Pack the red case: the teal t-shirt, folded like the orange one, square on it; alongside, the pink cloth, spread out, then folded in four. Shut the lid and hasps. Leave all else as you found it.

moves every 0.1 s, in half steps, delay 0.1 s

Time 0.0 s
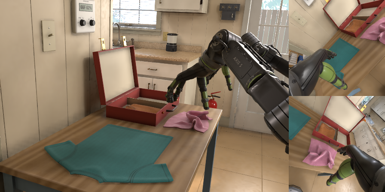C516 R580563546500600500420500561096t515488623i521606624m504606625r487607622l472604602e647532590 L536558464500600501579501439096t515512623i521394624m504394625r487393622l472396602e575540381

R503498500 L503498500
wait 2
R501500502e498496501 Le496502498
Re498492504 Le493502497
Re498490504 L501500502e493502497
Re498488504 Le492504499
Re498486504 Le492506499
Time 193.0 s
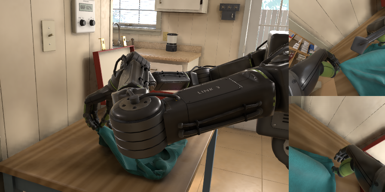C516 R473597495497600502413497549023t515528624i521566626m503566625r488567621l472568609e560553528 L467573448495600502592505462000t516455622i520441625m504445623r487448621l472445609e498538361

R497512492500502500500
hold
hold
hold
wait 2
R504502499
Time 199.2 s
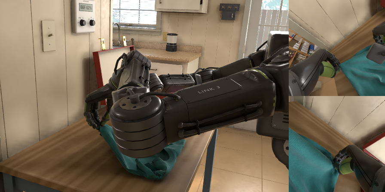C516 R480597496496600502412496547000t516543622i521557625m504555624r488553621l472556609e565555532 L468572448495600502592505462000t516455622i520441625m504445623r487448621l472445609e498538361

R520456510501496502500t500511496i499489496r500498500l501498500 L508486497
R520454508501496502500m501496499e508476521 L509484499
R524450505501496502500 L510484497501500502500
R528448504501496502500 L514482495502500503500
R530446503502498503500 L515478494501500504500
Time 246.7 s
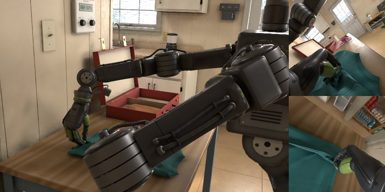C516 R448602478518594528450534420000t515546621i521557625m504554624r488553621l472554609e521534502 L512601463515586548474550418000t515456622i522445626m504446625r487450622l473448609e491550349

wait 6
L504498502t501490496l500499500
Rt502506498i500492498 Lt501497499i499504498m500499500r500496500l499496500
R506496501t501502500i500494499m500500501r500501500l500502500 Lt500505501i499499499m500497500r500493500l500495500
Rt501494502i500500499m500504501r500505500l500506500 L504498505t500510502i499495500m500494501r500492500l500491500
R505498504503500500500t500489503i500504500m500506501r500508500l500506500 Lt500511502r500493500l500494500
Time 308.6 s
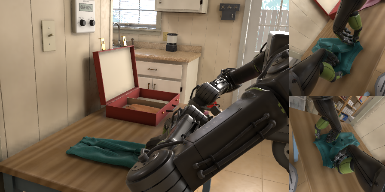C516 R527604470497600499403496474000t516543622i522556625m504555624r488551621l473554609e592556544 L516605445498600503563504422028t515475624i521432625m504432625r488432622l472429609e507560351

Lm501499500
hold
hold
Lt501500501
L502502499
Lm500499501
L503504498499500498500
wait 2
Lt501501500
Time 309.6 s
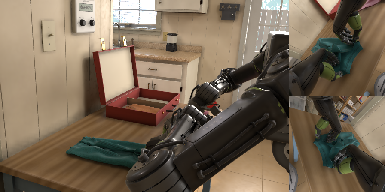C516 R527604470497600499403496474000t516543622i522556625m504555624r488551621l473554609e592556544 L516605445498600503563504422028t515474625i521432626m504432626r488432622l472429609e507560351

Li499499500m499500501
Lt501500499i499501499m499501500r500501500l500502500
hold
Lt500497500i500502500m500503500r500502500l500502500
Lt500495500m500502500r500505500l500505500
Lt501488497i500506499m500503499
Lt502481494i500510497m501506498r500505500l500505500
L502504499
L502504499i500506498
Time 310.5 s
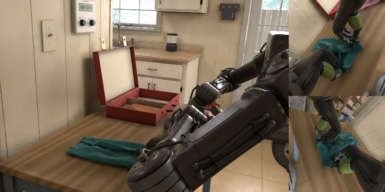C516 R527604470497600499403496474000t516543622i522556625m504555624r488551621l473554609e592556544 L516605445498600503563504422011t516463622i520437624m504436624r488437622l472435609e507560351

Lt500495499i500505500m500503500r500502500l500502500
L503504498i500504499
Li500504499r500502500l500502500
Lt499498500i500503500r500502500l500502500
Lt499500500i500502500m500501500r500502500
Lt500498500i500503500m500502500r500502500l500502500
Li500503499r500502500
Lt500491497i500506498m500504499
Lt500490496i500507498m500504499l500501500
Lr500501500
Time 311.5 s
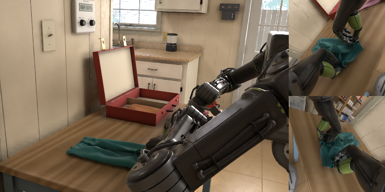C516 R527604470497600499403496474000t516543622i522556625m504555624r488551621l473554609e592556544 L516605445498600503563504422001t517458621i521441624m504441624r488443622l472441609e507560351

Lt500490496l500501500
Li500508498m500504499r500501500
Lr500501500l500501500
Lt500489496r500502500
Li500508497m500504499l500501500
Ll500501500
Li499509497l500501500
Lt500488495
Lr500501500
Li500509497
hold
Lm500504499
hold
Ll500501500
R500494500 L502500496
R500490500 L502494496
R497486500 L500484497500502500500
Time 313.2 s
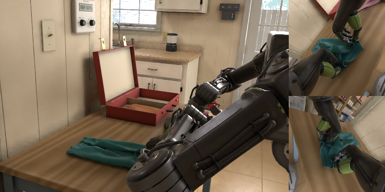C516 R527603470496600499403496474000t516543622i522556625m504555624r488551621l473554609e592556544 L516605445498600503563503422000t517458622i521442625m504443625r487446622l472444609e507560351

R496482501 L499476498500504500500m501504498
R493478500 L494472499i500509497r500501500
R490474503 L493468500498502501500
R485470503499500498500 L491464501499502498500
R481466504 L487460502498502497500
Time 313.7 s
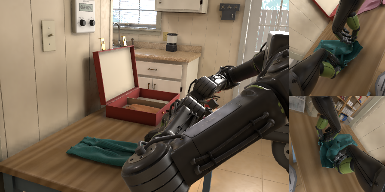C516 R525598471497600499403497474000t516543622i522556625m504555624r488551621l473554609e590554545 L515598445498600502561503421000t517458622i521442625m504443624r487447622l472445609e505557351

R475460506499500496500 L476456505498502497500i499509497
R469454508498500494500 L467454509498500494500
R460450509498500494500 L460454509498500494500
R457454512498500494500 L455454513498500494500e480460507
R452458512497500492500 L451458514497500492500
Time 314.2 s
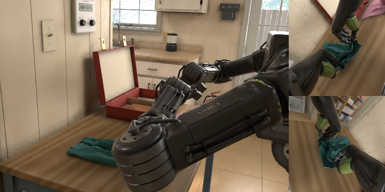C516 R516586473501600497403501474000t516543622i522556625m504555624r488551621l473554609e583548545 L506587447503600500560498420000t517458622i521442625m504443624r487447622l472445609e501549352

R449462515496500491500 L446462514497500492500
R445466515496500491500 L443466517497500492500
R438468517497500492500 L438468517499500491500
R437476519497500492500e462478485 L438478517496500491500
R437486519497502492500 L438488517497498492500
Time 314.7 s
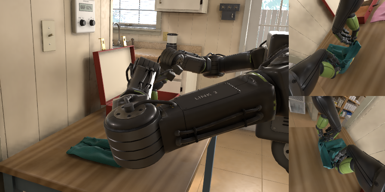C516 R501577478510599494404508474000t516543622i522556625m504555624r488551621l473554609e573542542 L490578451512599497559491420000t517458622i521442625m504443624r487447622l472445609e497541356

R437496519496502495500 L437496519498498494500
R438504517496500495500 L436502517498500494500
R440508519498500494500 L437506516498500494500
R440510519499500496500 L440510516498500497500m500504499
R444512518498500497500 L445514515498500497500
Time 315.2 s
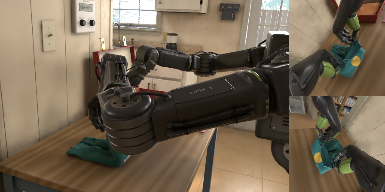C516 R483578483517598491404514474000t516543622i522556625m504555624r488551621l473554609e563539536 L473578457519598494559484421000t517458622i521442625m504443624r487447622l472445609e494539365

R450516516 L449516515t500487495
R453520514500500500500 L452520512i499509497l500501500
R458524513 L457524512500500500500m500504498
R462526513 L463528510i499510497r500501500
R465530510 L467530509m500505498
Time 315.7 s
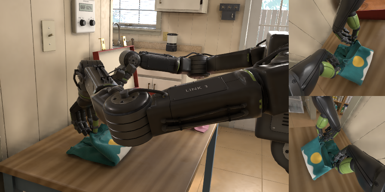C516 R469584487519598490405516473000t516543622i522556625m504555624r488551621l473554609e555540528 L459584461521597493558482421000t516458622i520442625m504444625r487447622l472445609e494540374

R471530508 L471530508t501486494
R474530509 L474528509i500510496e501502529
R477526506 L477526506l500501500
R484522505 L482522506
R490512503 L490514503
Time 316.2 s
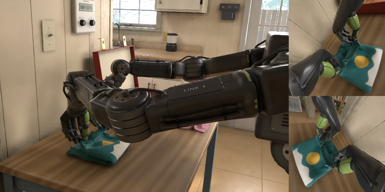C516 R461592490519598490405516474000t516543622i522556625m504555624r488551621l473554609e549542521 L451593463521597493558482421000t516458622i521443625m504444625r487448622l472446609e494541381

R498504501
hold
hold
L503498498
R502500499 L502500499
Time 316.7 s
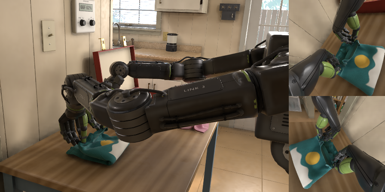C516 R460593490519598490405515474000t516543622i522556625m504555624r488551621l473554609e549543519 L450594464521598493558482421000t516458622i521443625m504444625r487448622l473446609e495542383

R496506501501500502500 L497504500501500504500
R493512500504500505500 L491508501502500506500
R491514501503500508500 L491510501503500508500
R492512503502500506500 L492510503503500508500
R494510502502502506500 L494508502503500508500
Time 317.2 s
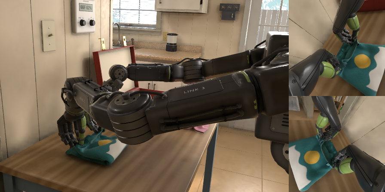C516 R458597490515599492404512474000t516543622i522556625m504555624r488551621l473554609e548544518 L448597464516599495559486420000t516458622i521443625m504444625r487448622l473446609e495543383

R496508501503500508500 L496506501503500508500
R498506501503500508500 L496504501503500508500
R498502501504500505500i499491497e502496499 L497500500504500505500
R500498500502500503500t500508497i499493497m501499499r500501500l500501500 L499498498502500503500t500490497i500508498m501503499r500499500l500498500
R500496500t499498500i499499499m500502500r500506501l500505500 Lt499500500i500502499m501499500r500495500l500494500
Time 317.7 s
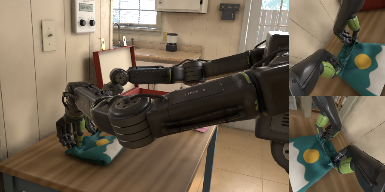C516 R456599491510599494404508474000t516543622i522556625m504555624r488552621l473554609e549545518 L446598465511599498560491420000t516458622i521442625m504444625r487448622l473446609e496544382

R503498500500500503500t499492502i499502500m500504501r500508500 L502498499501500502500t499507502i500499500m500497500r500493500l500493500
Rt499489502i500505500m500507501r500509500l500508500 Lt498510502i500496500m500495500r500492500l500494500
R503496500501500502500t499489502m500505501l500507500 L502496499500500503500t498511501i500495500m500495500l500495500
R503496500501500502500i500505501m500505501r500505500l500507500 L503496500501500504500t499507500i500495500m500495500r500495500l500494500
R503496500501500502500m500503500 L502496499t500503500
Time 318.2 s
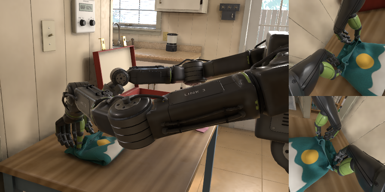C516 R456599491508600495404507474014t515532624i521561625m504561625r488562621l473563609e549545518 L445598464509600498560493420015t515468624i521438625m504438625r487439622l473437609e496545381

R503496500501500502500t500497500i500504500m500504500r500504500l500504500 Lt500503500i500497500m500497500r500496500l500495500
R503496500502500503500 L502496499501500502500
R501494502501500504500t500497500i500503500m500503500r500503500l500503500 L500494497502500503500t500503500i500497500m500497500r500497500l500497500
R498494504501500504500 L496492498502500506500
R496490505502500506500t500498500i500502500m500502500r500502500l500502500 L494492499502500506500t500502500i500498500m500498500r500498500l500498500
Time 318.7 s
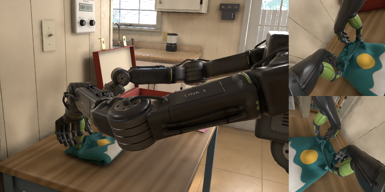C516 R455598492506600496403504474023t515528625i521566625m504566625r488567621l472569609e550545519 L445598464506600499560496420023t515472624i521434625m504434625r487434622l473431609e496545380

R495486506503500508500t500498500 L493488500503500508500
R493484507503500508500t500498500i500502500m500502500r500502500l500502500 L490484500503500508500t500502500i500498500m500498500r500498500l500498500
R495484506503500508500t500498500 L490482500503500508500
R496482505503500508500t500498500i500502500l500502500 L492482499503500508500t501502500i500498500m500498500r500498500
R499480506503500508500i500501500m500501500r500501500 L498482497502500506500l500499500
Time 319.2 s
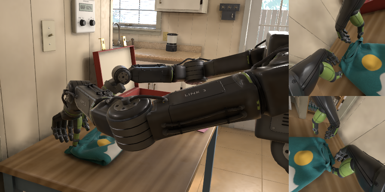C516 R453595494499600498403499474028t515525625i521569625m504569625r488569621l472571609e550544521 L441594464500600502560502420028t514475624i521431625m504431625r487431622l473429609e495544378

R502478503502500506500i500501500 L501480494502500506500
R507478503502500506500 L501476492502500506500t500501500
R510476503t500499500r500501500 L504474492504500505500
R512474503502500503500 L507474493502500503500
R512472503504500505500m500501500l500501500 L507472490501500504500i500499500m500499500r500499500l500499500
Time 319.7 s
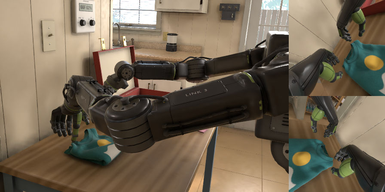C516 R453589495494600500404494474031t515524625i521570625m504570625r488570621l472572609e552543524 L441589463494600504560507420031t515476624i521430625m504430625r487430622l473428609e495543375

R513470501502500506500 L509470491501500504500
R514472502 L510472490502500503500
R510482500501500502500 L508482494
L503492498
hold
